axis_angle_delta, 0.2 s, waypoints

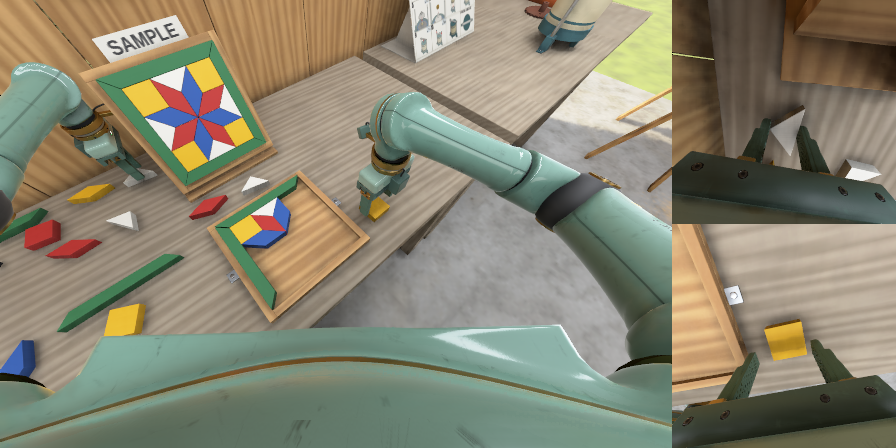R 439 -104 51, 0 1 -100, 65 -76 -1, 72. L 567 524 30, 0 0 -100, -85 -53 0, 37. Base. Camera 139 -1 485, 48 -1 -88, -2 -100 0

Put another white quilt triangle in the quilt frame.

right position: 0.0 -0.1 0.0; rotation: -0.70 -0.69 0.21 0.3
left position: -1.0 0.0 2.0; rotation: 0.20 -0.95 0.22 0.2; gripper: 2.7
base: 0.0 0.0 -0.1
